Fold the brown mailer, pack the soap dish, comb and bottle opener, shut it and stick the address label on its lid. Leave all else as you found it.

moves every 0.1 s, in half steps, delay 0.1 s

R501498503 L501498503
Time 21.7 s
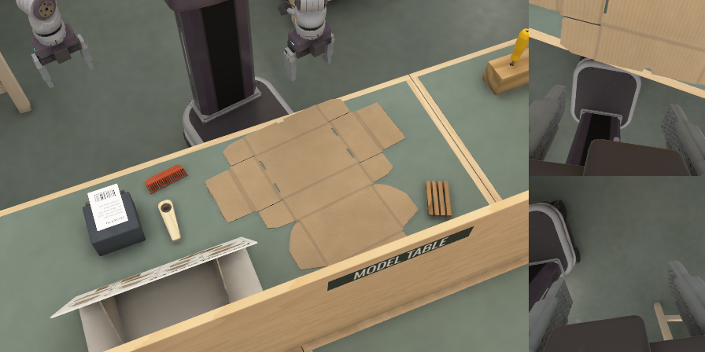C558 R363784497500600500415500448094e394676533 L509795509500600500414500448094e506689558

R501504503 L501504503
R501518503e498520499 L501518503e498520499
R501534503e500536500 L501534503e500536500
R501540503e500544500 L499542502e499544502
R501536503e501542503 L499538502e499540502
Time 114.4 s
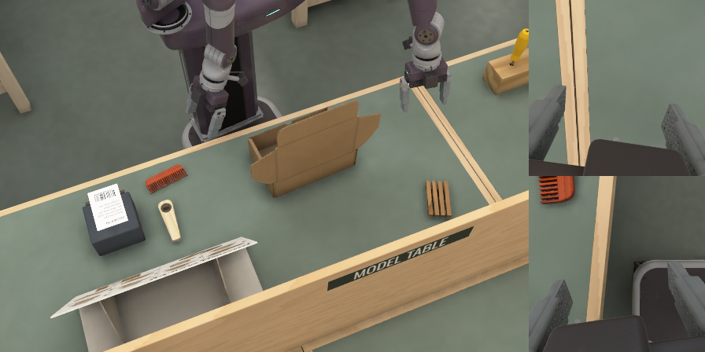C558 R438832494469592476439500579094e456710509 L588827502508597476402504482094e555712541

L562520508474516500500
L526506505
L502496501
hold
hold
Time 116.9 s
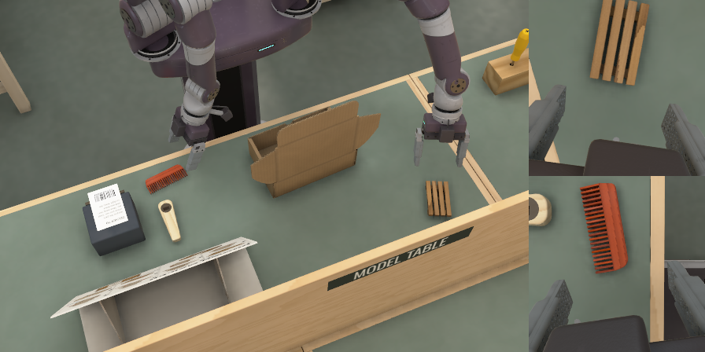C558 R427832468466592480448500586094e447710481 L590831459498592461400500505094e560722507

hold
hold
hold
hold
R471506481500500500482 L500506465500500500494
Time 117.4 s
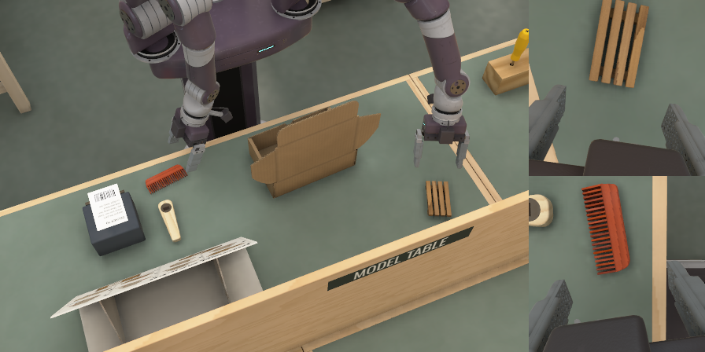C558 R427832468467592480448500586094e447710480 L590831458498592461400500505094e560722507

R443512460500502500500 L503512429
R431520452 L501520413
R436526457 L502526420
R456532472 L503532444
R477534488 L500534470498498499500
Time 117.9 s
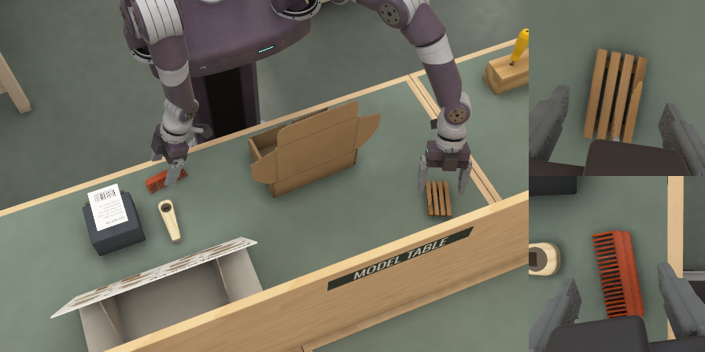C558 R414837458467592480449500586076e434714472 L591837441498592461400500505088e558732499

R486534496 L498536484
R490532498 L499534488
R495520498 L499520493
hold
R497498501
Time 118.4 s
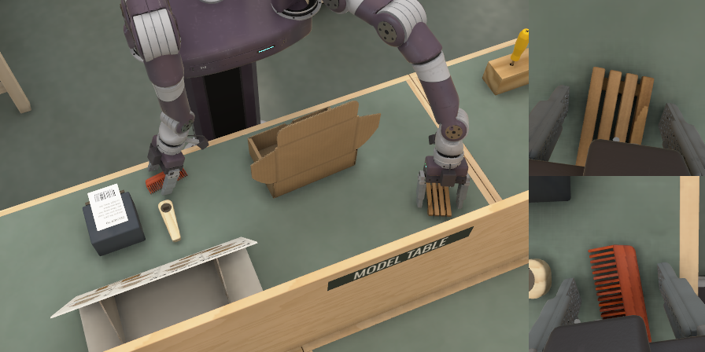C558 R411845456466592480449500586076e431722468 L591845437498592461400500504088e558742495

hold
hold
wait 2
L498496499
hold
hold
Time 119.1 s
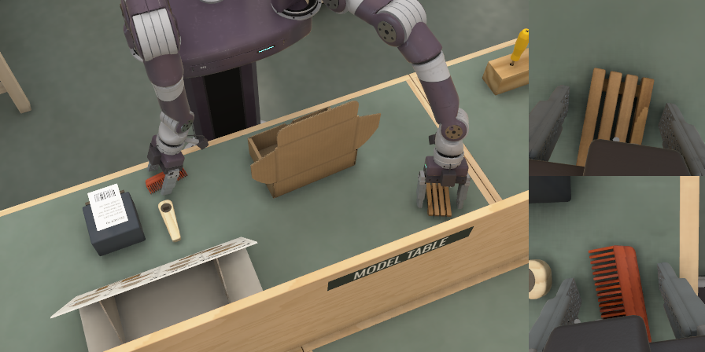C558 R411844456466592480449500586076e431722468 L591844436498592461400500504088e558742495

L499498502
hold
R499500502500500500460 L499498502500500500460
R499500502500500500460 L499498502500500500460
R497498501500500500460 L497498501500500500460
R497498501500500500490 L497498501500500500490
R499500502500500500490 L497498501500500500490
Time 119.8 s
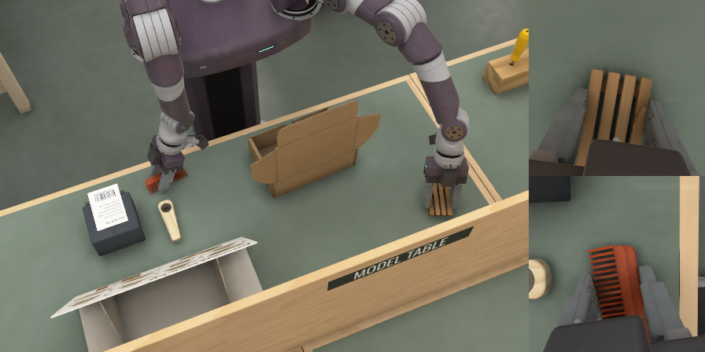C558 R411844456466592480449500586043e431722468 L591845436498592461400500504055e558743495

R499500502500500500490 L499498502500500500490
hold
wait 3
R499472502 L497472501
R503446499501496498500 L498446505501498498500
R518442493502476495500 L498430530507488499500
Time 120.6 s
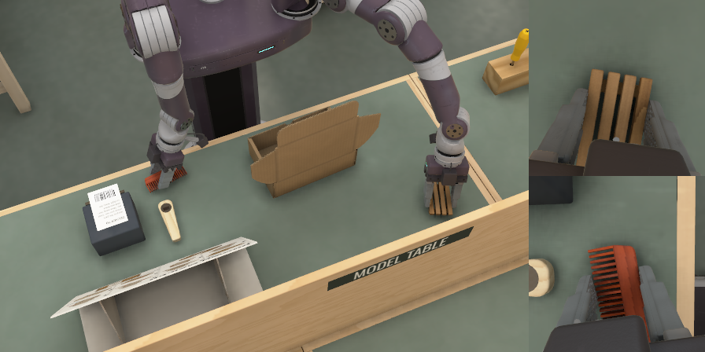C558 R411841456466592480449500586043e431720469 L591841436499592461400500504055e558741496

R536454487505452493500 L496430559513476499500
R552460481508430492500 L497428582516466498500
R562464479506420492500 L494426598517460496500
R564464478503416493500 L489426604515458496500
R565464481501414494500 L482428606513458495500
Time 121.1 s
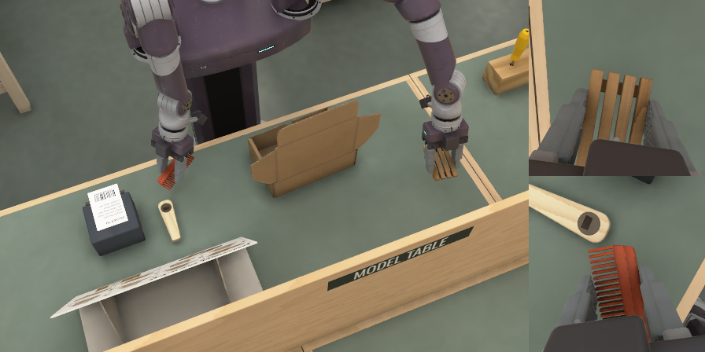C558 R423829452485595471412501547043e430707476 L591823455510595472403504477055e554717502

R563464480497414497500 L472432604509460495500
R564464478492414499500e487484534 L463436600504462495500
R563464480489414500500 L447446592497466497500
R559466480489420500500 L433460582493470497500
R537478490493448501500 L419472571489474500500
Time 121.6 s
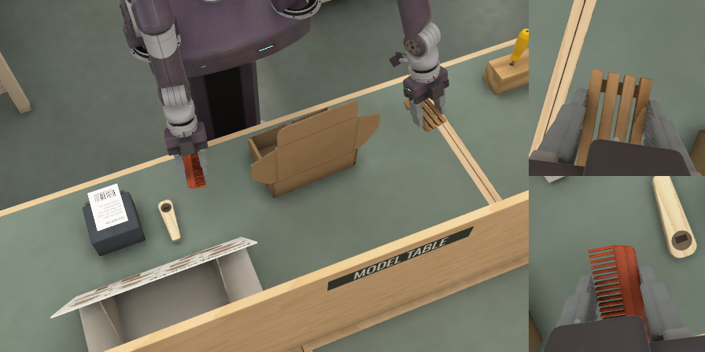C558 R440820446511593465404501472043e427701485 L581807480523595479416508446055e543694515

L406482559490480502500
L396496542492488503500
Re511492470 L388508525493494506500e449486506
L385518509494502508500
L386528492494508508500
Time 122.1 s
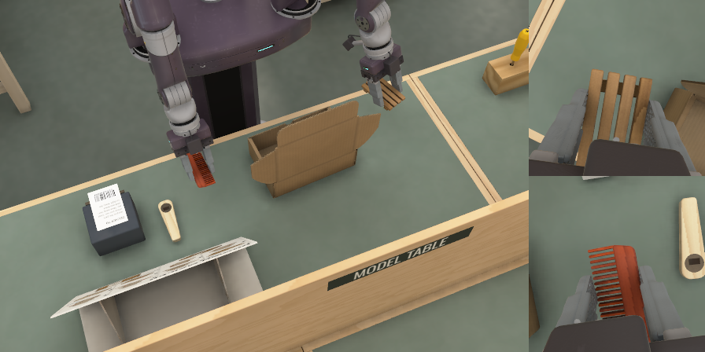C558 R443818445516592465409500458043e427699485 L556805492524594474424502436055e530685523

L386538472495516507500
L388548457498524504500
L394552443498528499500
L405556437495526498500
L430562445493520497500
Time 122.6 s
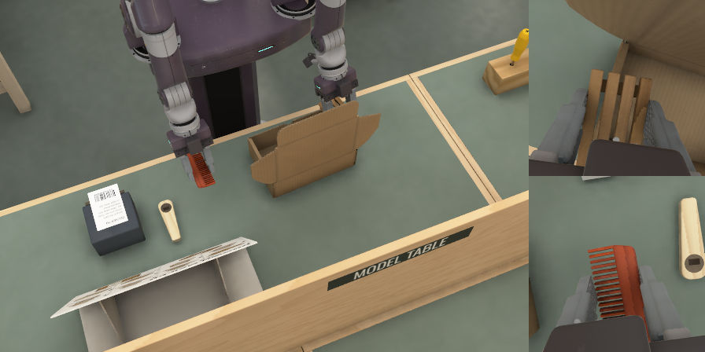C558 R443818445516592465409500458043e428699484 L528816483518593469414500450055e518692507

L455570458495514498500
L481574474
L497574488
L502564495
L502552495
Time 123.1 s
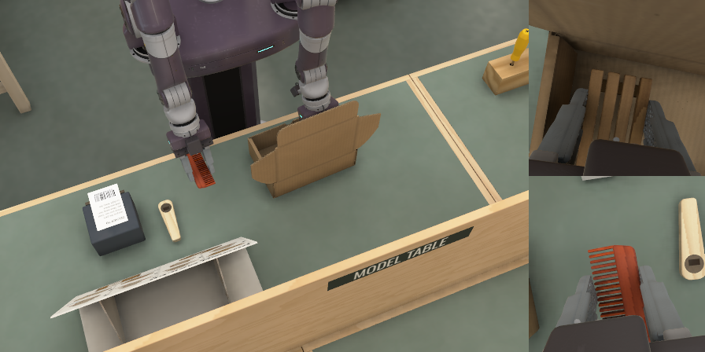C558 R443819445516592465409500458043e428699484 L521835474517592465410500457055e512711490

L501538498
L500526500
L499516502
L498512504
L499506502
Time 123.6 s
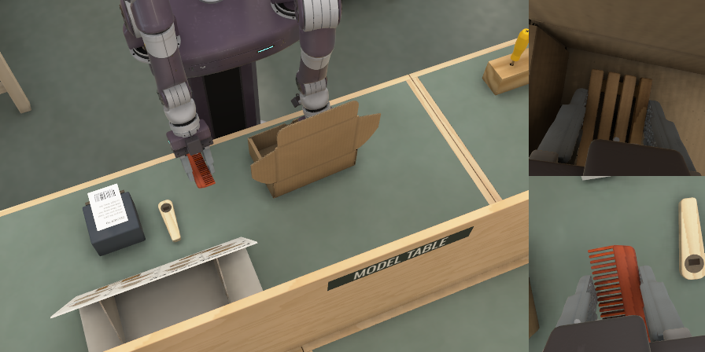C558 R443819445516592465409500458043e427699484 L521843474517592465410500457055e513721485

hold
hold
L500502500500500500510
L502502501500500500509
hold
hold
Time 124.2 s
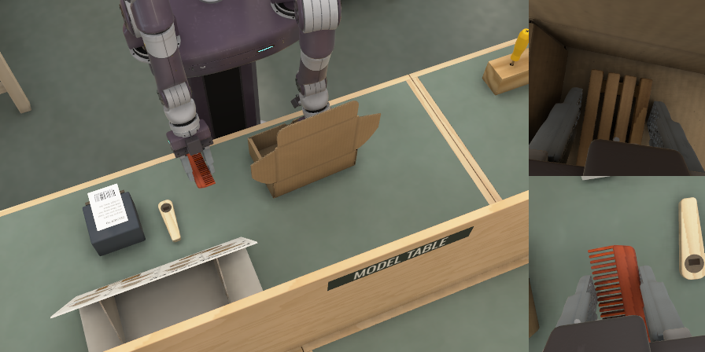C558 R443819445516592465409500458043e427699484 L521844473517592465410500457065e513722485

R527498514499496502500 L498484504
R574498537499488508500 L497460507
R609500554498486510500 L496432509
R625502559499488506500 L495412511
R627504554500494500500 L509410519
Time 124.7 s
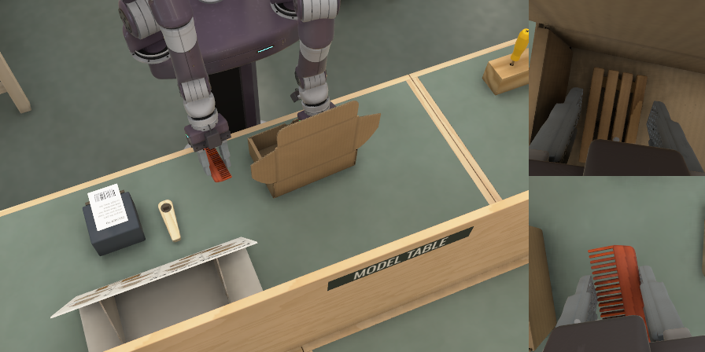C558 R456819451513593465412495453043e438699486 L520836474517592465410500457064e512715488

R629506545501502494500 L533422534503500503500
R621516538500508491500 L561440551504498506500
R606528531502512490500 L585458566503496508500
R575546518502510490500 L601470575
R539566502 L606472577499496502500
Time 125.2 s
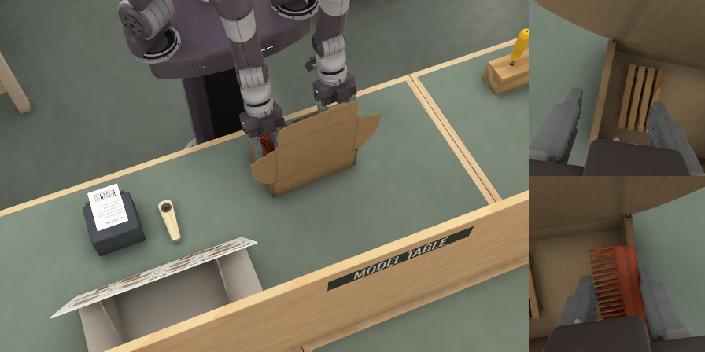C558 R487823461514592464410497456043e462704492 L532818484513593466410497456064e523695506

R512572492 L605470574498498495500
R502564490 L605468574499504488500
R499550493501500498500 L582476562500504489500
R499536497 L544486534
R496524500 L513494510502500496500
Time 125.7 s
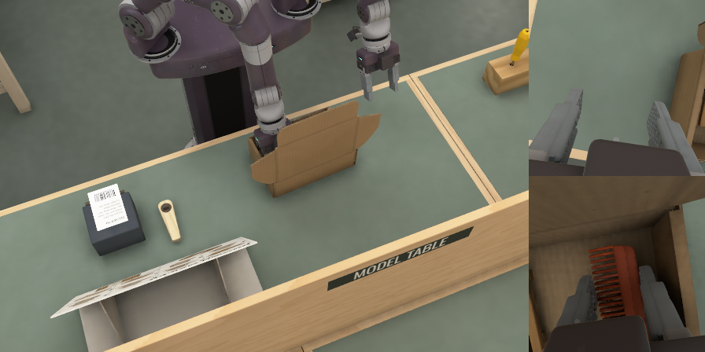C558 R493840460516592464410499457043e469719489 L558812502516592464410499457064e541690528

R496516500 L500498500
R498508499
hold
hold
R497502501500500500510
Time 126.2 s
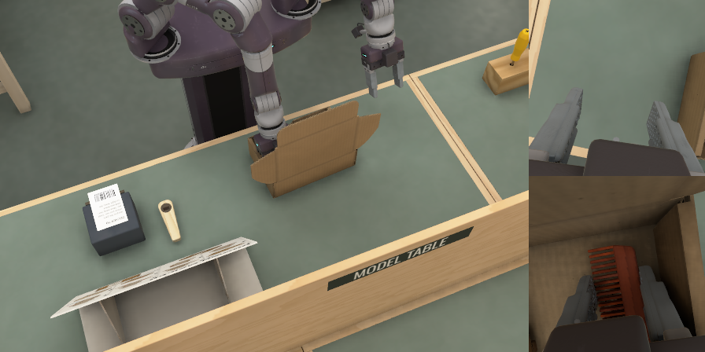C558 R493844460516592465410500457043e470723488 L560811503517592465410500457064e541690529

R497502501500500500509
hold
hold
R497488501
R497468503
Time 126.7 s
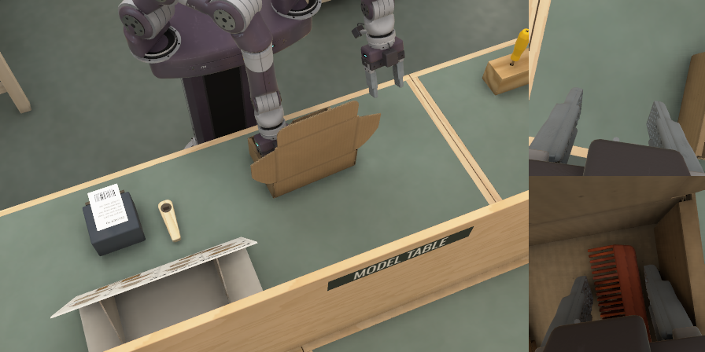C558 R493844460516592465410500457052e470723488 L560811503517592465410500457064e541690529

R495446507e495476502 Le489502506
R494434508e481440514
R493424510
R494416508
R494434508
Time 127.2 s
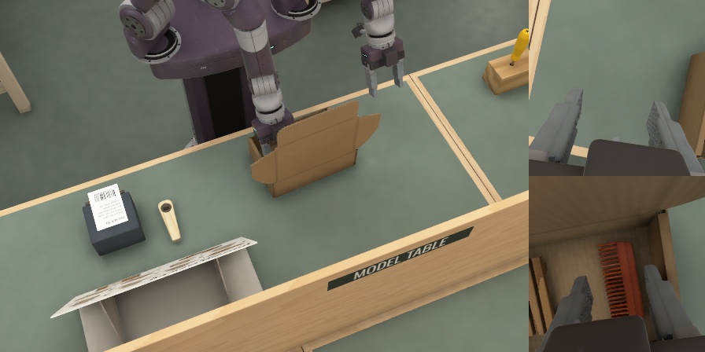C558 R492828462517592465410500457052e466711491 L560811503517592465410500457064e540690530

R496466505
hold
hold
hold
hold
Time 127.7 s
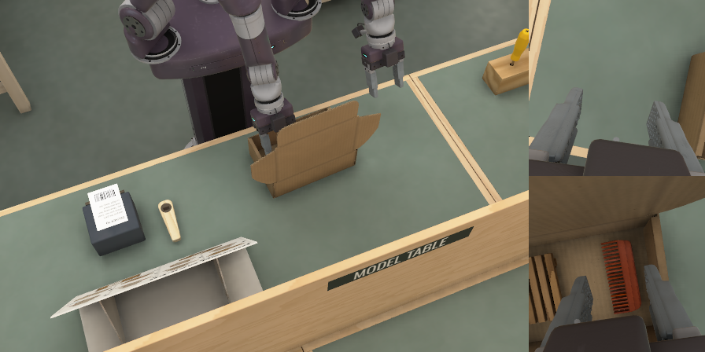C558 R492822463516592465410500457052e463703493 L560811503517592465410500457064e540690530

R496498500
R496496498
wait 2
R497500501
hold
R477488488496502498540
R439468465492506499540
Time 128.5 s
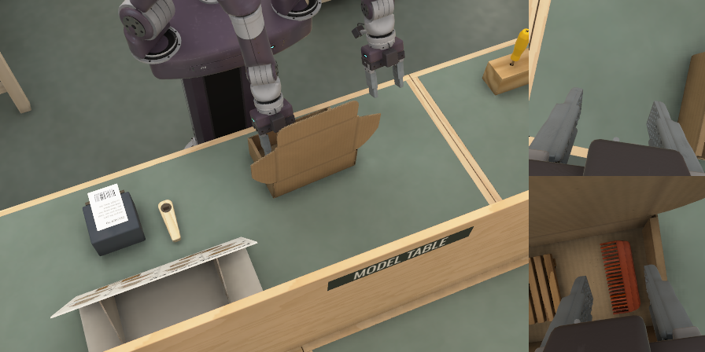C558 R492822462516592465410499457052e463703493 L560811503517592465410500457064e540690530

R408460451489512500531
R394466449490514502500
R388484456492516503500
R386504461496518505500
R384520467499522506500
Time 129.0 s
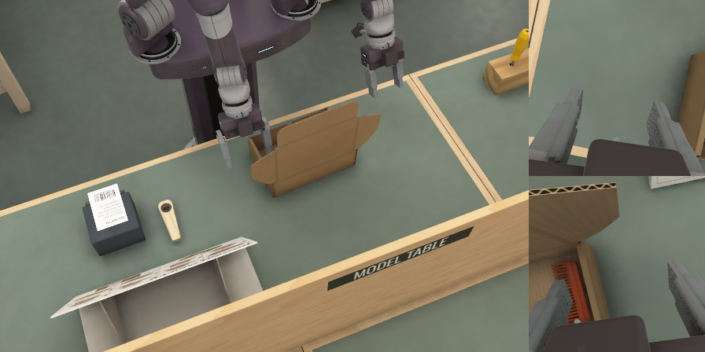C558 R470814451512589457406497466094e448697490 L560811503517592465410500457064e540690530

R383532473504524506500
R385540478505526502500
R386546481506530501500
R387550483506534496500
R389552484505536493500
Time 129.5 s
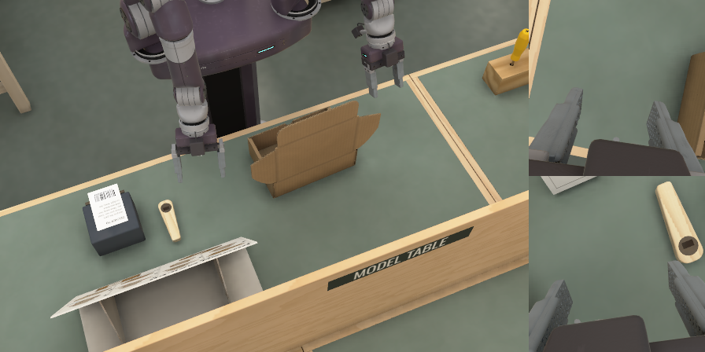C558 R440823445501591459401496487094e434702479 L560811503517592465410500457064e540690530

R415540489503528493500
R456518496
R487504501
R499500502499502502500
hold
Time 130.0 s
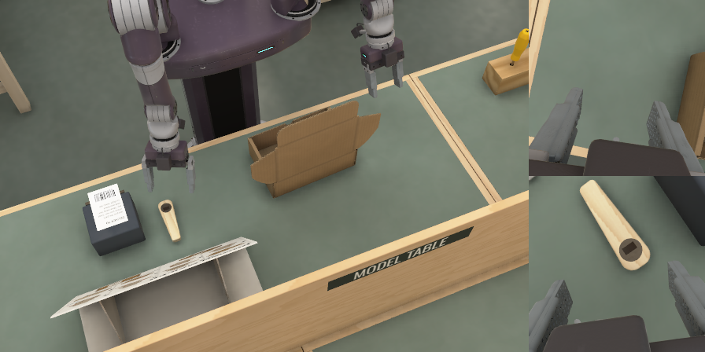C558 R423831442499592461400501505094e423709473 L559811503517592465410500457064e540690530

hold
hold
R497504468500476500476
R496512435498452499500
R491520420498448499500
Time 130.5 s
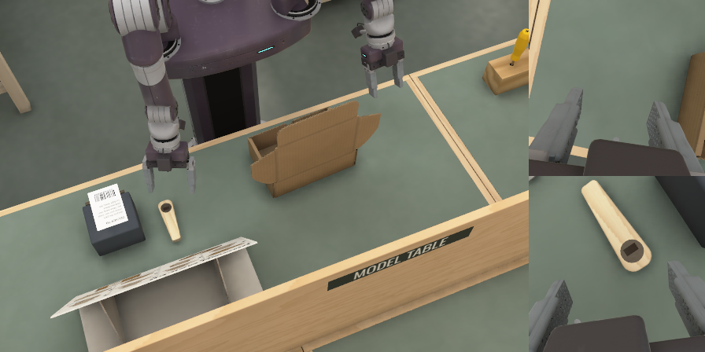C558 R423832440500592461400500500082e422710471 L560811503517592465410500457064e540690530

R492526424500456500500
R495532446500472500500
R500534470500488500500
R503534484
R504532491
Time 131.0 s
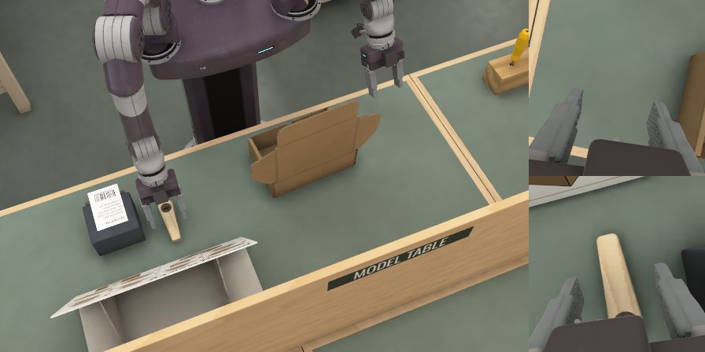C558 R422840423513592464405500468070e415719461 L560811503517592465410500457064e540690530

R502520496
R500506500
hold
hold
L499498502
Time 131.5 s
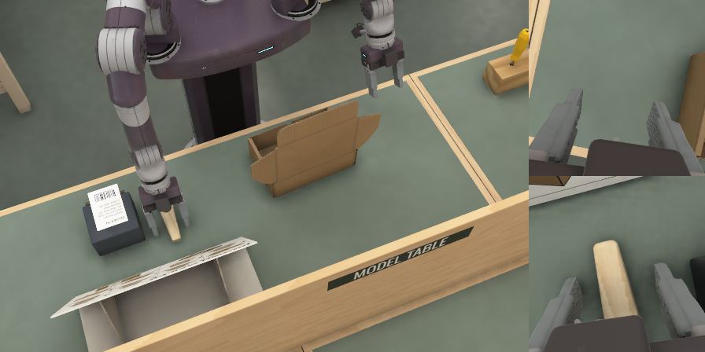C558 R422844422513592463405500468070e415724459 L560811503517592465410500457064e540690530

hold
hold
R502498501
hold
R499498502
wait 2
R499498502500500500460
R499498502500500500460
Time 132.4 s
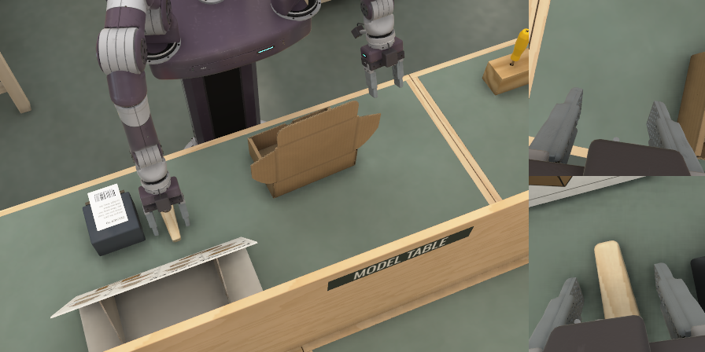C558 R423844422513592463405500468070e415724459 L560811503517592465410500457064e540690530

R499498502498500499460
R499498502498500499470
hold
R499500502
hold
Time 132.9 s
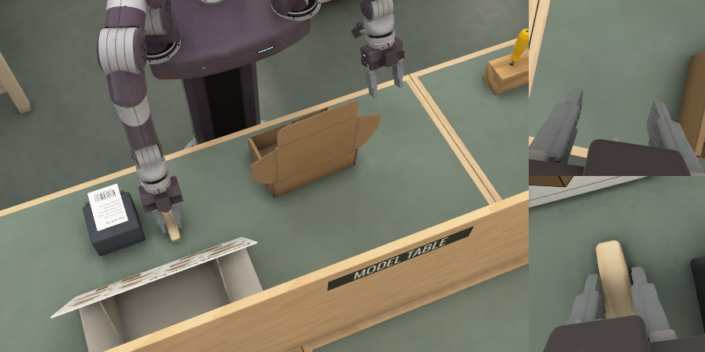C558 R423844422513592463405500468029e415724459 L560811503517592465410500457064e540690530

hold
R499472502
R504446506
R525436528503498503500
R548440554507498510500
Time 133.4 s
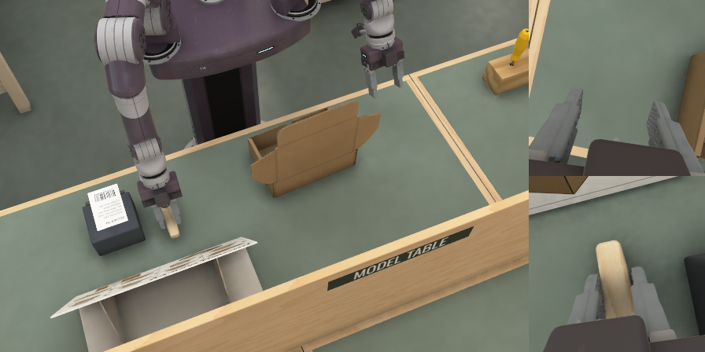C558 R423837423513592463405500468029e416719461 L559811503517592465410500457064e540690530

R570442574506496511500
R583446584504492511500
R589450587504486511500
R589452585502484510500
R595454583499482506500
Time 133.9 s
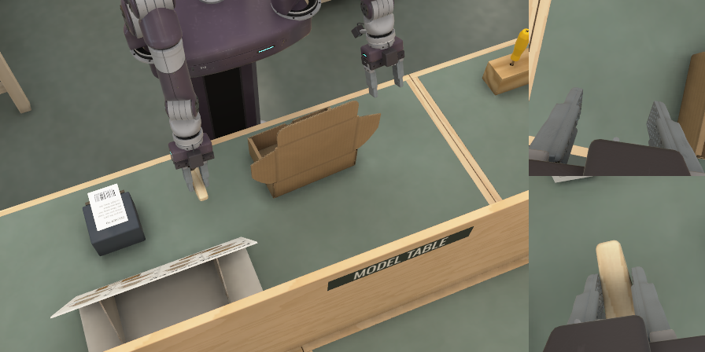C558 R443823442505594466408491461029e431704477 L560811503517592465410500457064e540690530

R598460580497480503500
R605468574496482500500
R612476569495484496500
R621490557497490492500
R626504546499496488500
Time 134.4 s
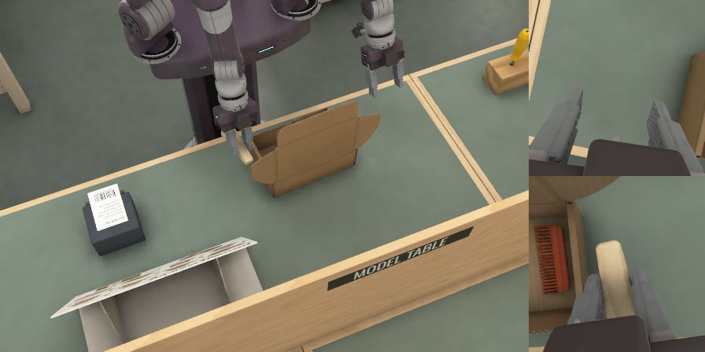C558 R471815461508593463415487449029e450694491 L560811503517592465410500457064e540690530

R628518536502504486500
R625528529505510485500
R608540519505514485500
R583552510504512486500
R550566500503508493500
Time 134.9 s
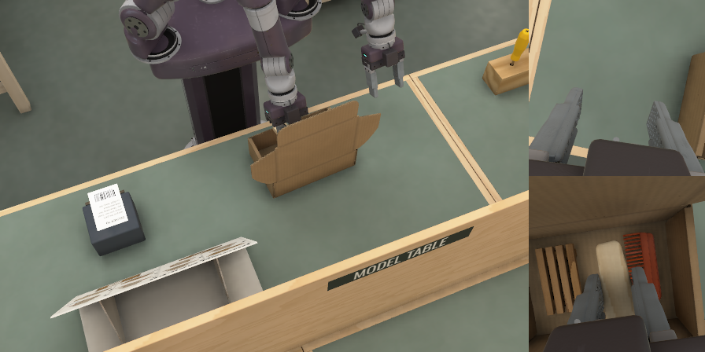C558 R502823468515592464410497456029e469703497 L560811503517592465410500457064e540690530

R520574494502502496500
R506568492
R501554492
R500540496
R498530499
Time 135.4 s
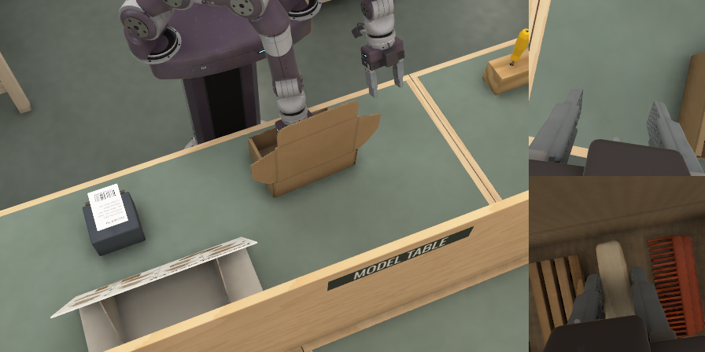C558 R507840466516592465410500457029e478719495 L560811503517592465410500457064e540690530

R499518502
R497512501
R497506501
hold
hold
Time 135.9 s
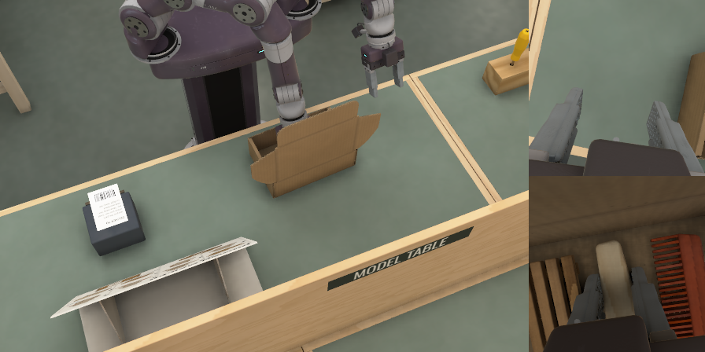C558 R507843466517592465410500457029e479724494 L560811503517592465410500457064e540690530

R497502501500500500510
R497502501500500500509
hold
hold
R497484503
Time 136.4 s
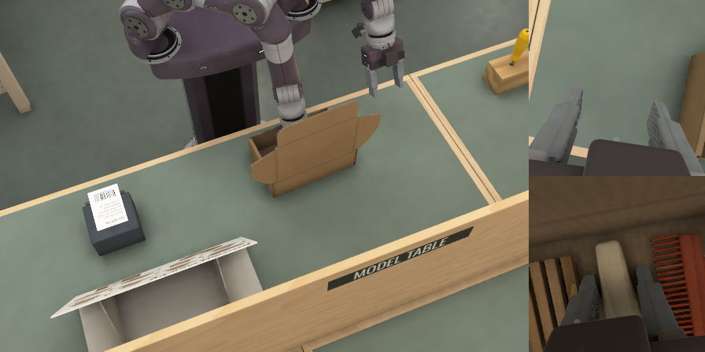C558 R507844466517592465410500457038e479724494 L560811503517592465410500457064e540690530

R496458505
R496428509
R493408510
R475410502498498504500
R444428489495494507500
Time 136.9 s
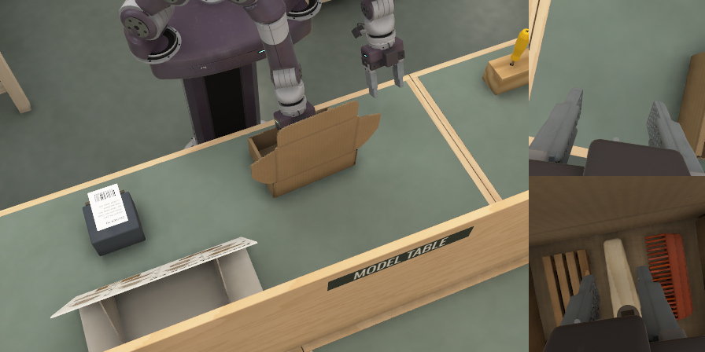C558 R506828468517592465410500457038e475712496 L560811503517592465410500457064e540690530

R412450472493490510500
R387468459494488513500
R372478453497492512500
R369484451
R370486452502504501500
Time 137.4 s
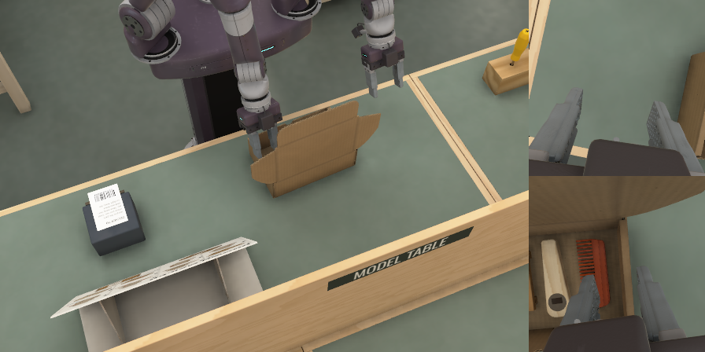C558 R480818459513592463414491450038e459699492 L560811503517592465410500457064e540690530

R372486453503510497500
R371488450503518493500
R373492446503524488500
R398496458502520490500e424502489
R445498480e469498486
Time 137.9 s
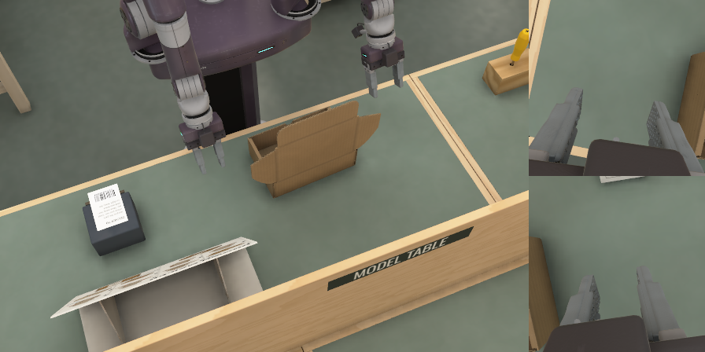C558 R448815446515592464408500461038e432696487 L560811503517592465410500457064e540690530

Re495498491
R498500499499502502500
R497500501
hold
B497501501
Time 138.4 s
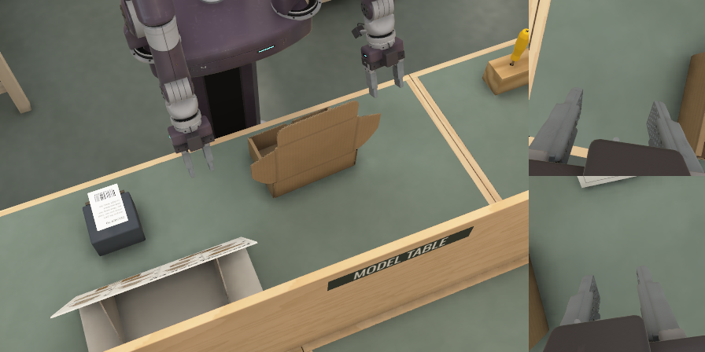C558 R444815445514592463407500463038e428696485 L560811503517592465410500457064e540690530

B487504503
B472508506
B459512508
B449514510
B443516512
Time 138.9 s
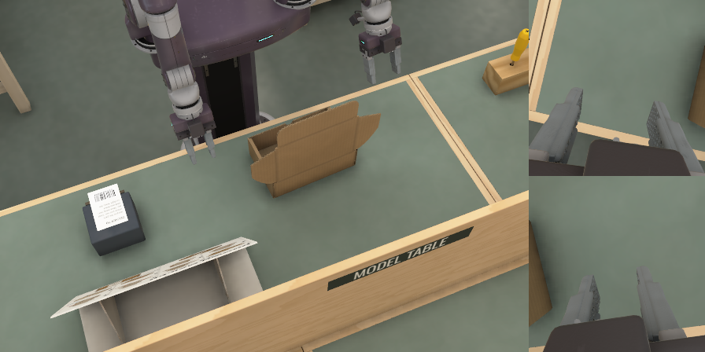C558 R444815458515592464408500462038e428696496 L559811518518592465410500455064e539689542

B442516512
B445516511
B452514510
B463511508
B476507505
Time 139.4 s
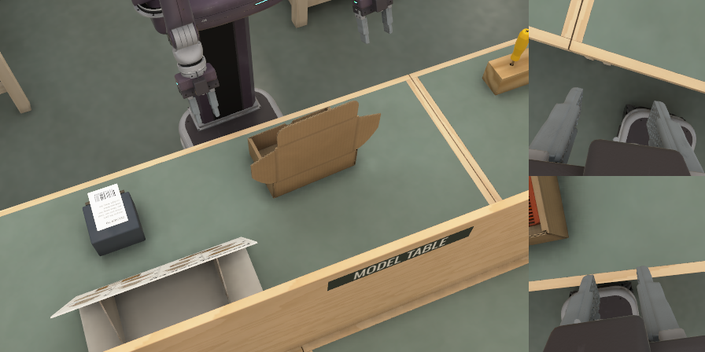C558 R445815488516592464409500458038e427696524 L557811553519592465412500452064e536690575

hold
hold
R502502486499500497507 L500500485498502499481 B500500500
R510490463489494484500e489502480 L502494461487510501500e503500499
R518476438480490467500e477508457 L499488438473520501500
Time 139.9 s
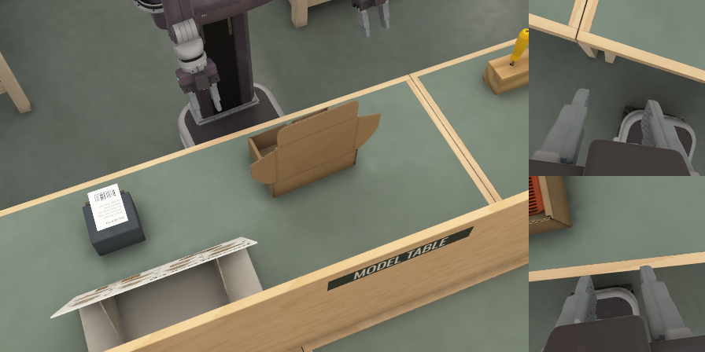C558 R446815489518591463410501457045e426696530 L557811555519591464412500453045e536690582

R525470424477488457500e470516443 L499484419464524502500e517506490
R534466402476480446500 L499482393456532505500e537532479
R543460386475470432500 L496480369448540510500
R545456387476456430500 L494476360446550514500
R541460400476442439500 L492476363449560517500
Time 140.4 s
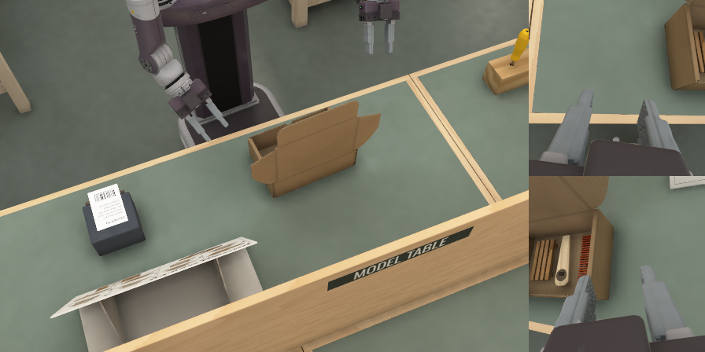C558 R454806465563563455427529438045e417702513 L556807528499572431403482483045e543696577

R536462418476430455500 L491474372457570514500
R534470432475422472500 L489476381464576508500
R533480445471420492500 L489480390474580500500
R532488451468420508500 L490484398482582490500
R534496456466426522500 L493490405493578477500
